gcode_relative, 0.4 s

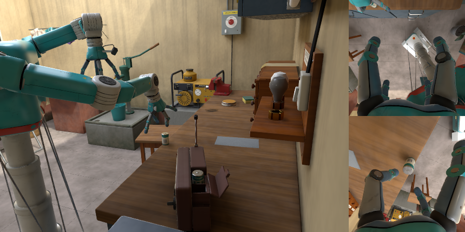R 602 -53 976, 26 11 -96, -36 93 1, 50, tips 0 -31 123, 97 0 107, 0 32 123, -97 0 107. L 351 -50 1215, 0 0 -100, 0 -100 0, 126, tips 0 73 123, 73 0 123, 0 -73 123, -73 0 123. Camera 238 -1133 1386, 35 88 -32, 92 -38 -5

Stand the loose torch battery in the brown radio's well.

T1 G91 G1 X11.3 Y5.9 Z-41.4 A0.0 B0.0 C0.0 S49.9
